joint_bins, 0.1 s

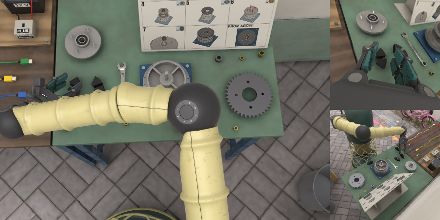R joints 112 -19 78 98 70 101 130, 557 371 64, 74 -20 -64, -26 -97 0, 44. Torso joints 509. Camera 310 -22 1115, 25 8 -97, 31 -95 0

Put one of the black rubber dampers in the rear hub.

126 128 128 128 128 127 129 100 128
